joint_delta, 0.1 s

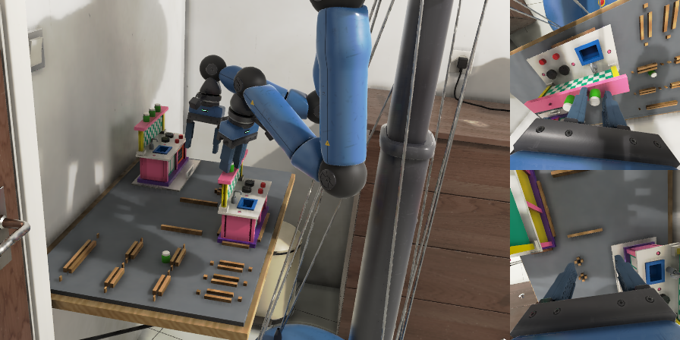R joints -5 -2 113 10 -106 98, 425 -150 923, 6 18 -98, 100 -1 6, 70. L joints -38 -17 135 -1 -106 7, 298 53 968, 18 -11 -98, 50 87 0, 29. Torso joints 763. Base. Camera 36 1354 1536, 14 -91 -40, -98 -18 7

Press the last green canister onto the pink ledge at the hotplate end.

B500500500
